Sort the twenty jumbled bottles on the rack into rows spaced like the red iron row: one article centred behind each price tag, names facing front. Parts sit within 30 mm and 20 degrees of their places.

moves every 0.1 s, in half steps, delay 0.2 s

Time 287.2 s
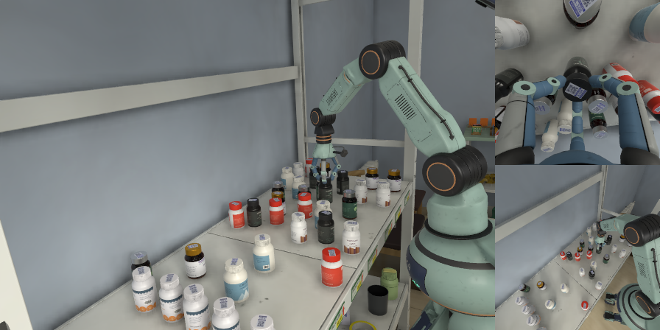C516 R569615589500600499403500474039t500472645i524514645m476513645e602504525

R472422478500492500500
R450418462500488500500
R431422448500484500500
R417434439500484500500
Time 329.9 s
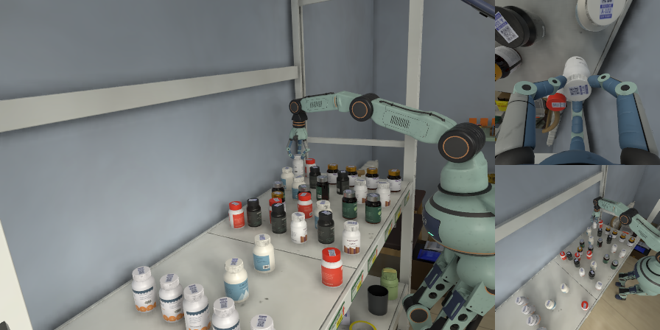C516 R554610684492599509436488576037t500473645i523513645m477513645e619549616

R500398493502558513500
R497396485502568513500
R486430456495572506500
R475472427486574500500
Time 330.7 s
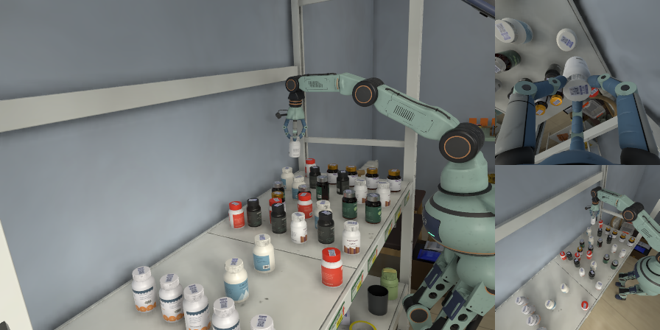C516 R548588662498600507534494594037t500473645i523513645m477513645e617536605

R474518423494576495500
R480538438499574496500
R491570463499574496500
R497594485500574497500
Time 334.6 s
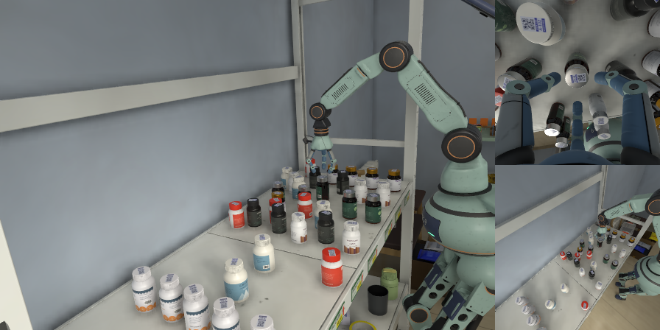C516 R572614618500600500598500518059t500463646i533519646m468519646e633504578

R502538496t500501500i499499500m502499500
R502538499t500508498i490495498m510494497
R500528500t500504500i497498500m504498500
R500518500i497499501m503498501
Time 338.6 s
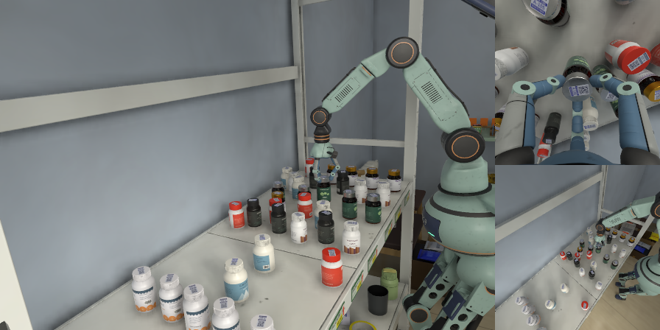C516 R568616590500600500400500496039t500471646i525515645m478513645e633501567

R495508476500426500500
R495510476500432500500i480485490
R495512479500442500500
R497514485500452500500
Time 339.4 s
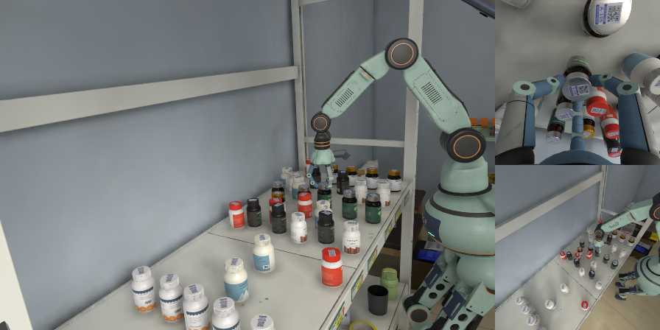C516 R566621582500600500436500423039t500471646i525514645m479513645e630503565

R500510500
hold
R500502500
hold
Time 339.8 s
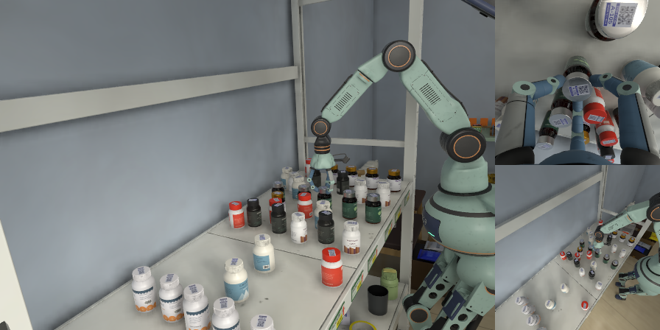C516 R566624582500600500439500421039t500471646i525514645m479513645e628504565

hold
R500502500t500514495i484489493m514491494
R500504500t500505498i494496498m505497498
R500504500500498500500t500499500i501500500m499500500
R500500500t500497500i503501500m497501500
R500490500t500495500i504502500m496502500
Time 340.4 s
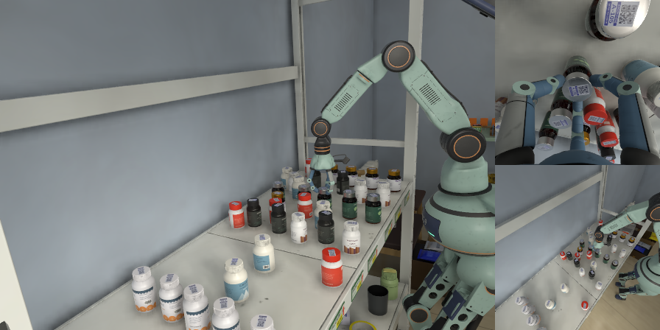C516 R566625582500600500439500421041t500469646i526515646m478513645e628504565

R500476497t500491501i507505501m489506501
R492458486t500494500
R481448469t500497500m493504501
R462454439i502501500
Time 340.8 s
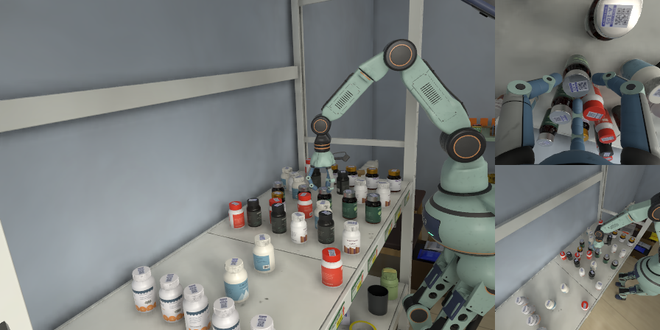C516 R566619581500600500439500421058t500462646i532519646m469518646e631502564

R443468410
R436482396
R434490393
R434496393
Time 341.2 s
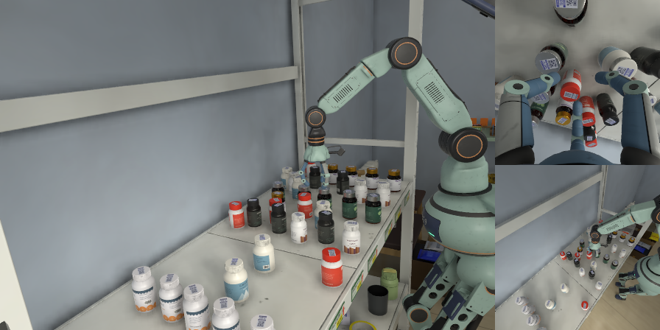C516 R555612563500600500439501421061t500461646i534520646m467519646e628503557

R436502396
R440506402
R447508415
R459510436
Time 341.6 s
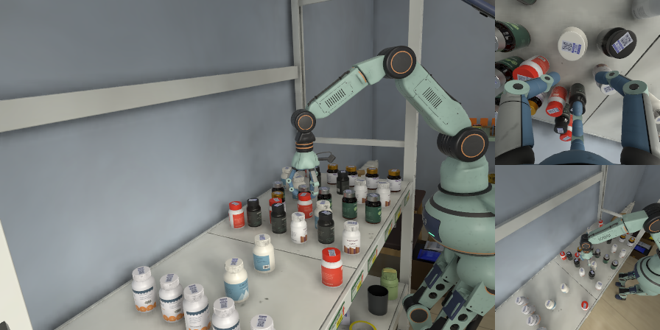C516 R540612537501600501439501421061t500461646i534520646m467519646e619511548

R472510454
R483508473
R491506487
R497504495
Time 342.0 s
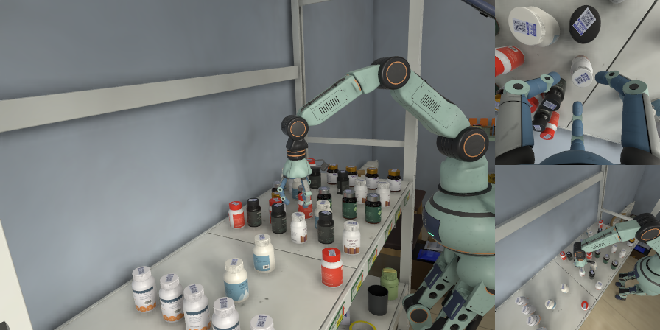C516 R535613529501600500439501421061t500461646i534520646m467519646e613517543

hold
hold
R501500502
R500502500
R497510500
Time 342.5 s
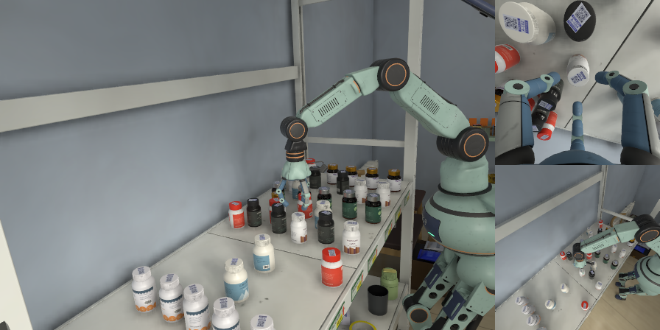C516 R535614528500600500439500421061t500461646i534520646m467519646e613517543

R495520496
R496532498
R499538498t500505500i495497500m505497500
R500536500t500511500i490494500m510494500
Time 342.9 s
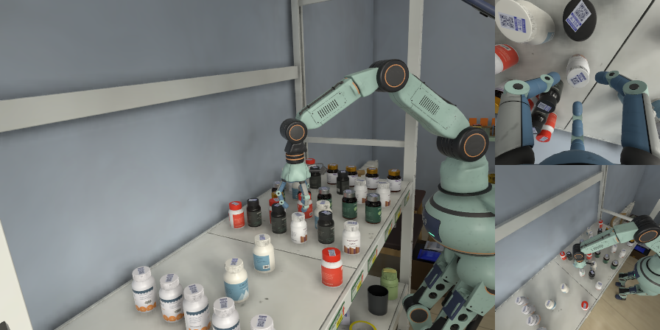C516 R534617528500600500439500421061t500461646i534520646m467519646e611519543

R500528500t500511500i490494500
R500520500t500502500i496498499m504498499
R500512500t500508498i488493496m511494496
R500506500t500516494i481489491m519489491
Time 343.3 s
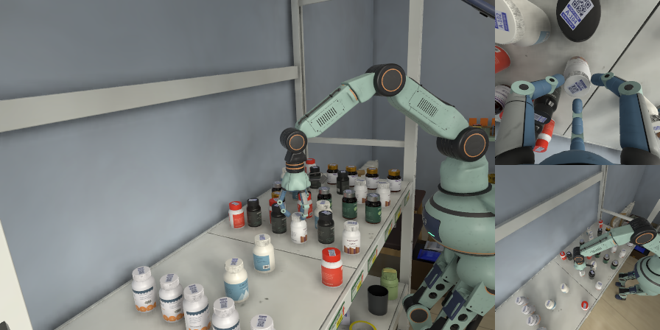C516 R534624528500600500439500421042t500471646i525515647m475514646e609522542

Rt500520492i477487488m523487488
Ri478487489m521488490
hold
hold
R500498500m520487489
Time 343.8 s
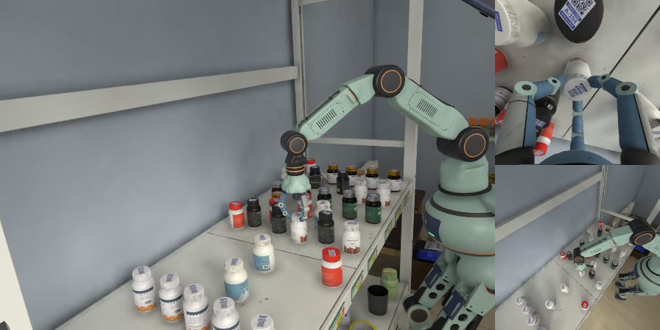C516 R534625528500600500439500421037t500473646i523513645m478513645e609522542

R500484500
R500466500
R500458500
R500460500
R500476500
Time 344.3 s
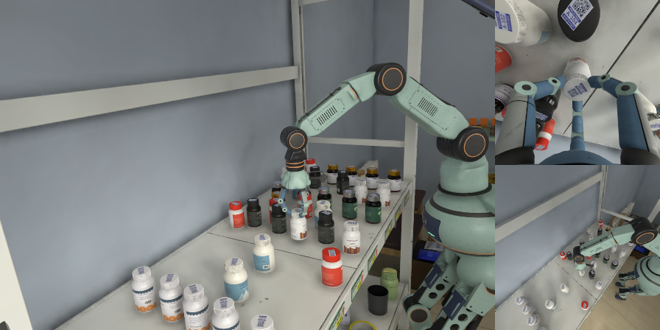C516 R534619528500600500439500421037t500473646i522513645m478513645e611519543

hold
hold
hold
R500482503
R501460509
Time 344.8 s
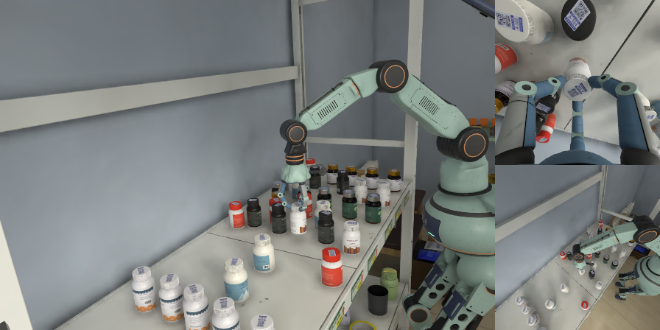C516 R534616528500600500439500421037t500473646i522513645m478513645e612518543

R510438525500502500500
R518428546
R528428574500502500500
R536440595500502500500
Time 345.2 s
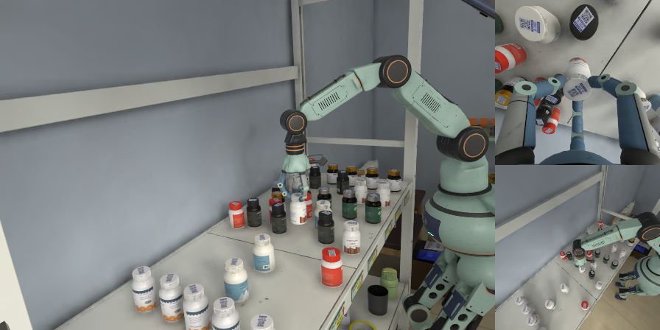C516 R537602535500600500438500421037t500473646i522513645m478513645e617513546

R539454607500502500500
R543466612
R543476616502502499500
R545484618502504499500
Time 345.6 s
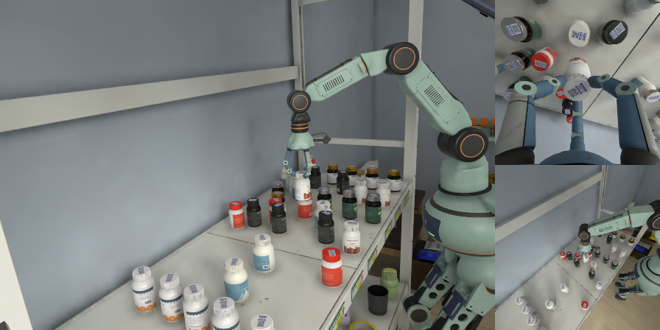C516 R544594556499600499437499422037t500473646i522513645m478513645e627504555

R545494618i480486489
R545500618502502499500
R545508618502504499500
R543514616
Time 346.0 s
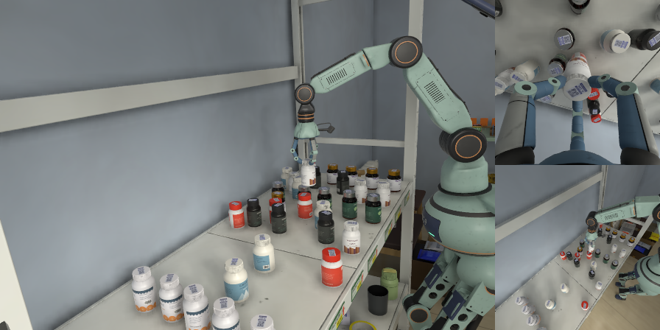C516 R553592583500600499436499423037t500473646i523513645m478513645e633501563

R542526615502502499500
R540536611502502499500
R539552607
R537566597500502500500
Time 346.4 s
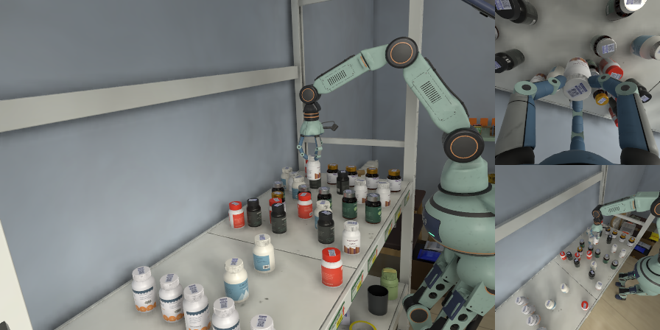C516 R562597608500600499434500425037t500473646i523513645m478513645e634502573

R528576574
R520580552503502500500
R512572531
R505562514
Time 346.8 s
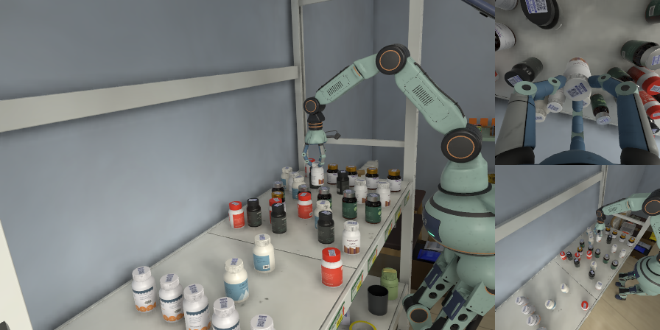C516 R569615627500600499433499426037t500473646i523513645m478513645e630508583

R501546504
R501532502
R500520500
R500512500
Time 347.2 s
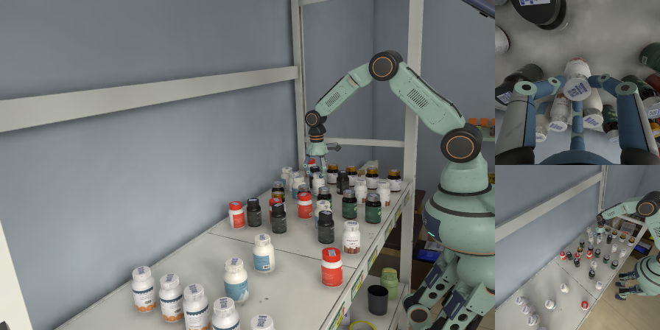C516 R569624628500600500433500426037t500473646i523513645m478513645e626512586

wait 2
R502502499t500509497i489493496m511493496
Rt500500499i499500500m501500500
R500500500t500498500i502501500m498501500
R500500500t500496500i503502500m497502500
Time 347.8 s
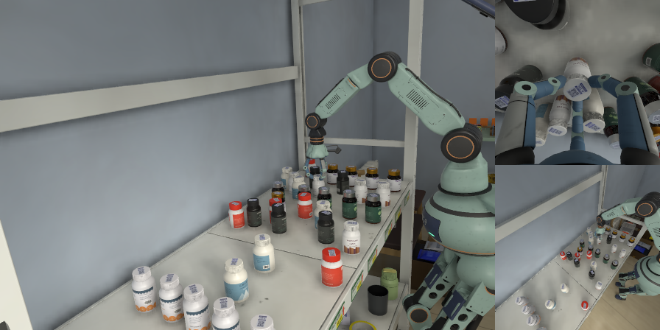C516 R569625628500600500433500426038t500472646i523513646m478513645e626512586

R500492500t500492500i508504500m492505500
R502478499t500491501i509505501m491505501
R510460500t500495501i506503501
R525450504
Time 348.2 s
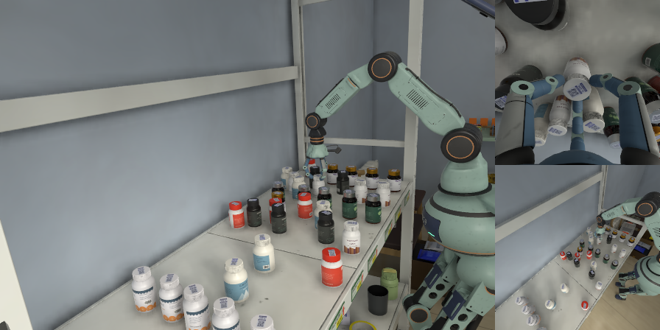C516 R569624628500600500433500426050t500466646i528516646m473516646e627511585

R557460508
R587474512
R593486513
R584494511
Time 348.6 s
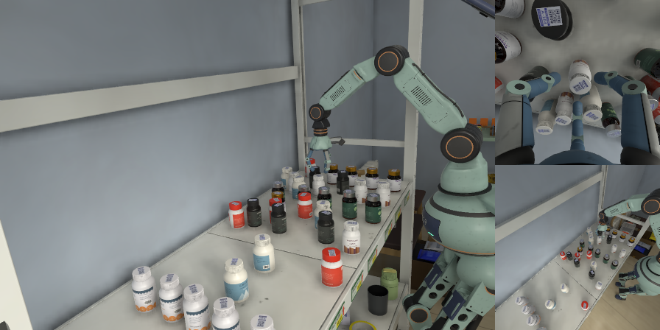C516 R578615629499600500433500426059t500462647i532519647m468519646e636504583

R567500509
R549500507
R528500505
R514500502
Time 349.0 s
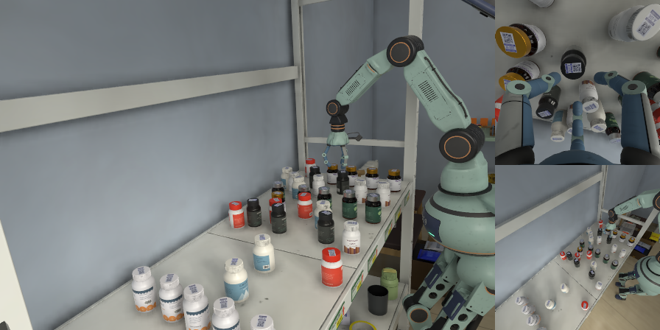C516 R595614632499600500433500426059t500462647i532519647m467519646e644499581

hold
hold
hold
R500512500
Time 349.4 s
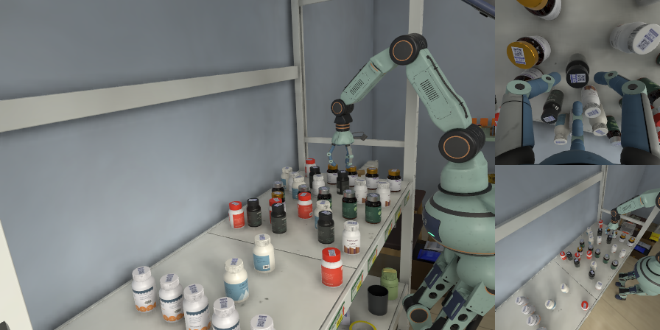C516 R598614632500600500433500426059t500462647i532519647m467519646e644499581

R501522502
R500530503
R500536500t500506500i495497500m505497500
R500532500t500502500i498499500m502499500
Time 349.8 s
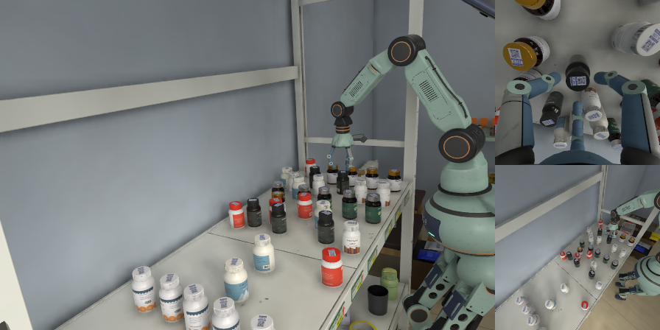C516 R598618633500600500433500426059t500462647i532519647m467519646e643500583

R500526500t500508498i490494497m510494498
R500518500t500505500i496498500m504498500
R500512500i497498500
Rt500503501i503502501m497501501
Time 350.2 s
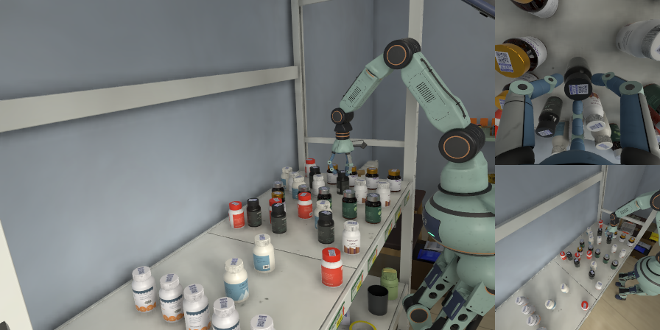C516 R598625633500600500433500426044t500470646i526515646m474515646e640502585

Rt500505498i493496498m507496498
Rt500511495i484491493m517490493
R500498500t500518492i475486488m526485488
R500482500m524487489
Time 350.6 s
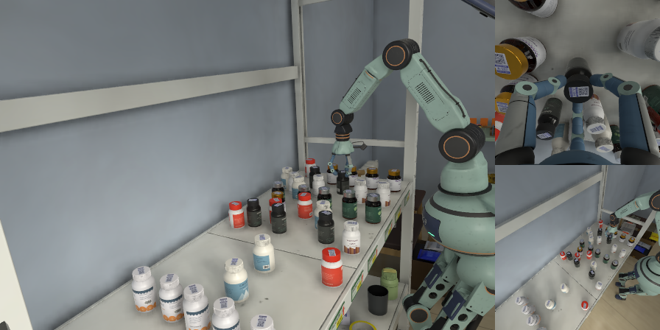C516 R598625633500600500433500426041t500473646i525514646m475514646e640503586

R500466500
R502460499
R500460500
R500476500
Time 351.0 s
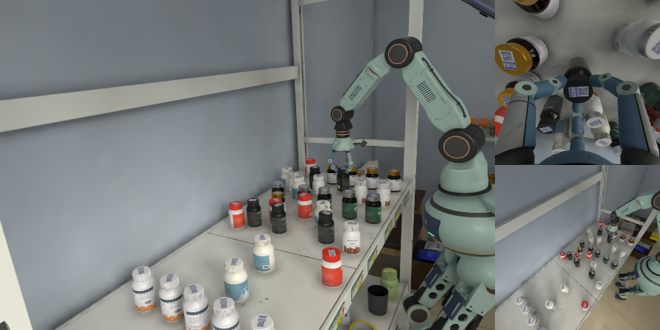C516 R598619633500600500433500426039t500474645i525513645m476513646e642500583

R500492500
hold
hold
R499482498499504498500
R495460493499508498500
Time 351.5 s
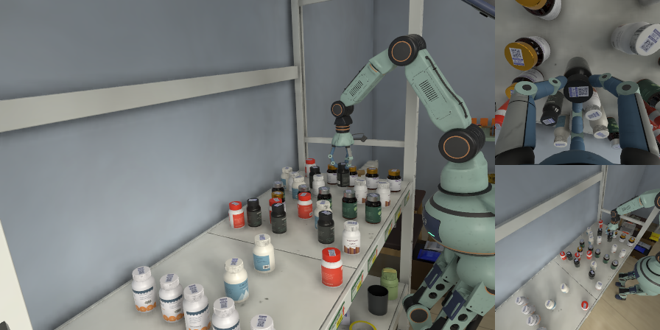C516 R598616633500600500433500426039t500474645i525513645m476513646e644499582

R486438480500514500500
R475424464500520500500
R459422439500526500500
R446430421500532500500
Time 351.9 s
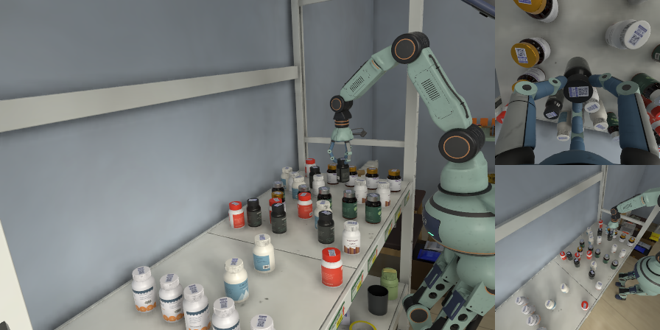C516 R595603628500600500426500433039t500474645i525513645m476513646e648496576

R437444408500538500500
R435460402498540501500
R430470398498542501500
R429478396498544501500
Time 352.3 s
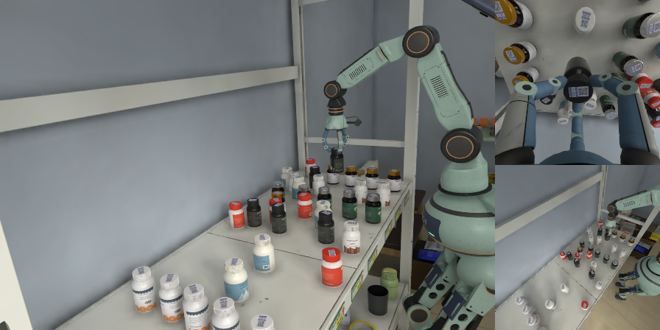C516 R583591608500600501410500456039t500474645i525513645m476513646e650493566

R429488396498544501500
R429494393498546501500
R429498393498548501500
R427500395498546501500
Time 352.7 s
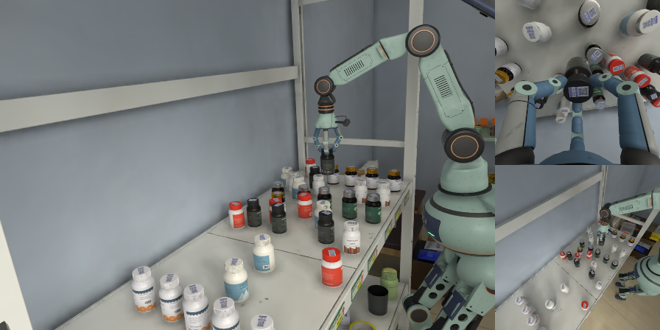C516 R569587588500600501401500484039t500474645i525513645m476513646e645494561

R426506393498546501500
R427514395498546501500
R430528398498544501500
R433546403498542501500
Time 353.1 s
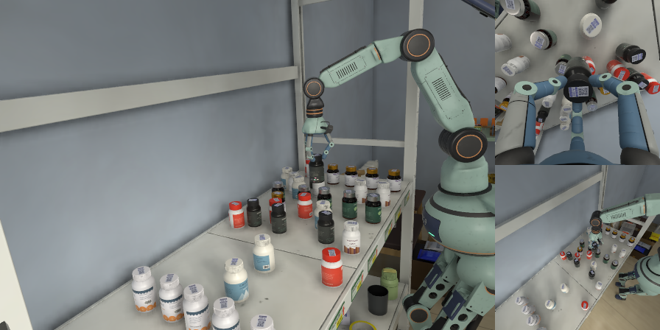C516 R552588561500600501403500524039t500474645i525513645m476513646e635499556

R441570414498538501500
R449588425498536501500i477486489
R465596447498530501500
R476596466498524501500
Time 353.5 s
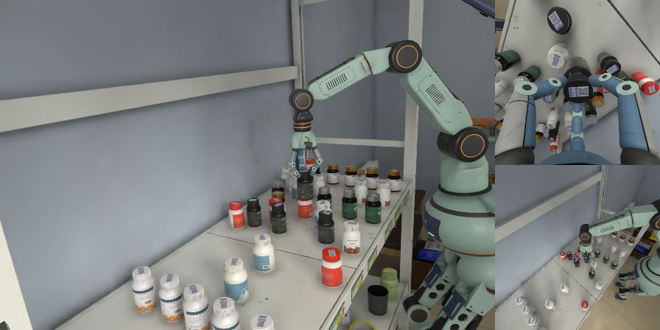C516 R541599544501600500412500548039t500474645i525513645m476513646e621509550

R488582484500518503500
R495566493500512503500
R499548498498508501500
R500534500
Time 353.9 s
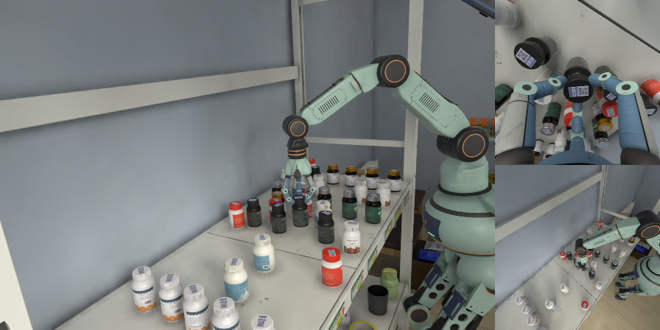C516 R537618537500600500422500563039t500473645i525513646m476513646e613516547

R500522500500500500500
R500512500
Ri476487488m522487488
hold
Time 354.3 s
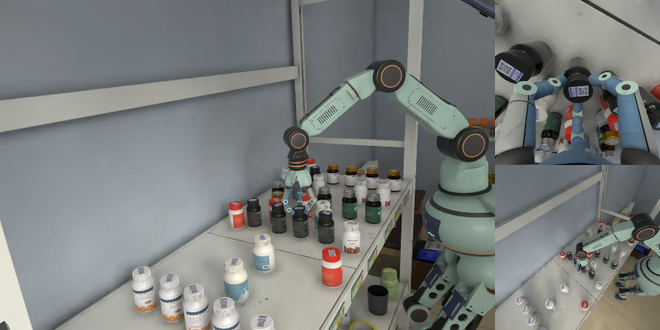C516 R537625537500600500424500565039t500473645i525513646m476513646e611519547

hold
R500504500t500509497i487493495m512493495
R500506500t500501500i500499500m501500500
Rt500498500i502501500m498501500
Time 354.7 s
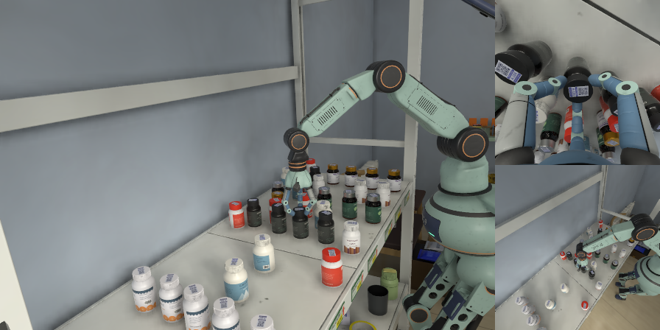C516 R537625537500600500424500564039t500473645i525513646m476513645e611519547

R498502501t500496500i504502500m497502500
R498492501t500491500i507505500m492505500
R500478497t500490501i507506501m492506501
R512460486500504500500m494504501
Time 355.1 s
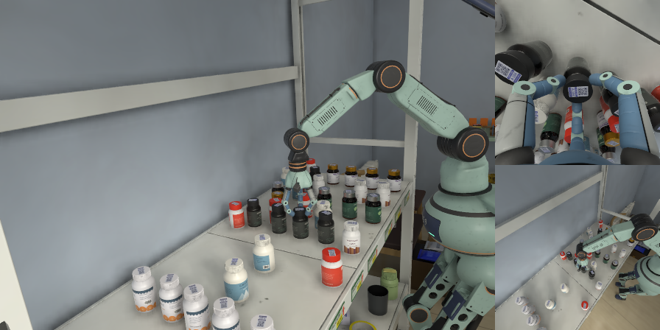C516 R537625537500600500424500564046t500469646i528514646m473514646e611518547

R527452473500508500500t500497500
R553460450500514500500
R577474428500520500500
R587488419500524500500
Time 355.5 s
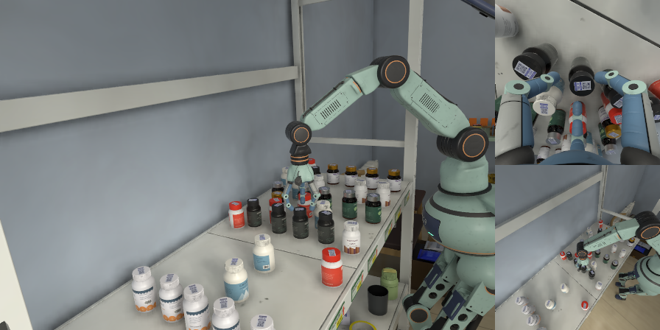C516 R541617532500600500427500568062t500461646i534519647m467519647e618511545

R587494416502524499500
R579498424500522497500
R570500433499518498500
R556500448499512498500
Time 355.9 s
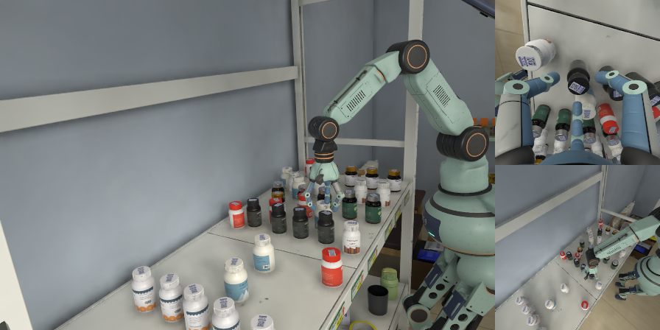C516 R560614515499600501439499580062t500461646i534519647m466519647e630503539

R539500462499508498500
R524500478
R512500489500502500500
R505500497
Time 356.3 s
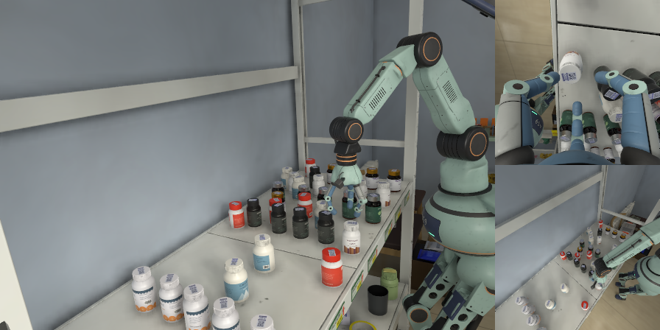C516 R572614505500600500447500585062t500461646i534519647m466519647e634501537

hold
hold
hold
R500510497
R504522495
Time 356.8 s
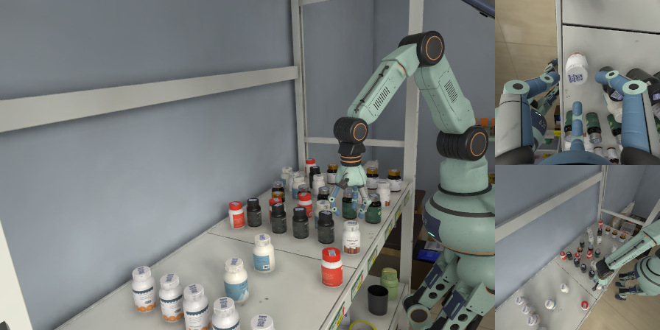C516 R573614504500600500447500585062t500461646i534519647m466519647e635500537

R505532497
R502538499t500505500i495497500m505497500
R500536500t500511500i489494500m511494500
R500528500t500511500
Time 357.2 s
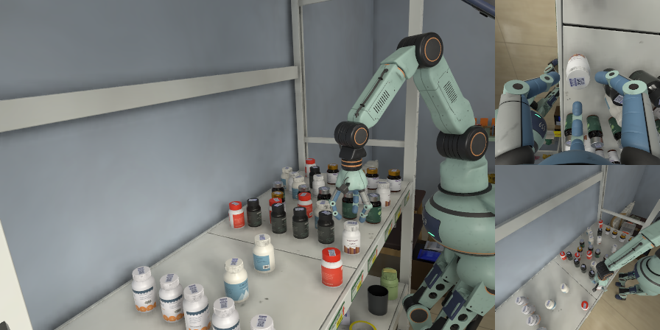C516 R573619503500600500447500585062t500461646i534519647m466519647e632503535

R500518500t500502500i496498499m504498499
R500512500t500508498i488493496m511494496
Rt500514495i481489491m519489491
Rt500519492i476487488m523487488
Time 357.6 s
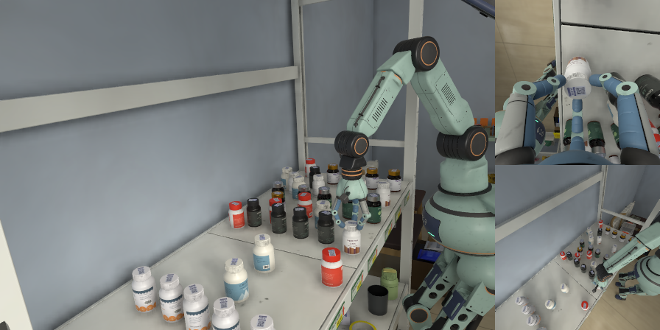C516 R573625503500600500447500585042t500470646i525514646m475514646e630504534

Rt500517493
hold
Ri478487488
R500498500
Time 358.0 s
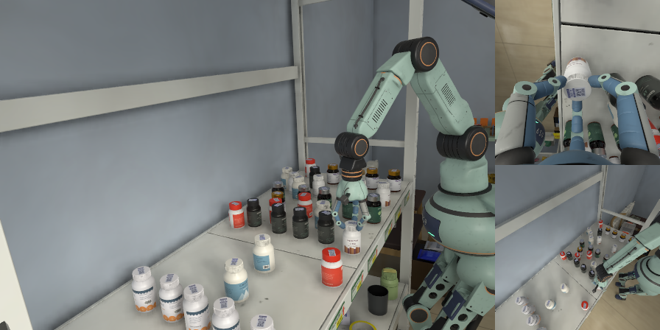C516 R573625503500600500447500585037t500473645i523513646m477512645e630504534

R500484500m522489489
R500466500
R500458500
R500460500
R500476500
